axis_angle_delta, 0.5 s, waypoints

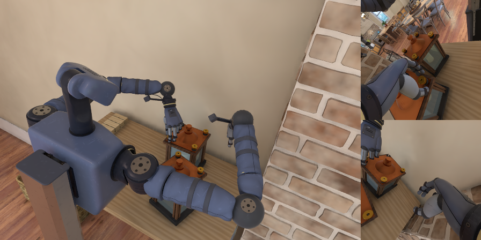R 476 -366 1203, 5 2 -100, 94 34 6, 37, tips 15 21 125, 23 72 125, 6 73 125, -10 40 66, -21 39 59. L 485 -74 1072, -4 -4 -100, 64 76 -6, 41, tips 16 -19 124, 24 -75 126, 6 -76 125, -10 -41 62, -22 -40 56. Base. Camera -450 -606 1994, 71 36 -61, 51 -86 7

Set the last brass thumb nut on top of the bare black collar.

right position: 0.0 0.0 0.0; thumb: 0.0 0.0 0.0; index: 0.0 0.0 0.0; middle: 0.0 0.0 0.0; ring: 0.0 0.0 0.0; little: 0.0 0.0 0.0
left position: 0.2 0.0 2.8; rotation: 0.18 -0.07 0.98 2.6; gripper: 4.1; thumb: -0.1 0.0 0.0; index: 0.0 0.0 0.0; middle: 0.0 0.1 0.0; ring: 0.0 0.0 0.4; little: 0.1 0.0 0.3
base: 0.0 0.0 0.0
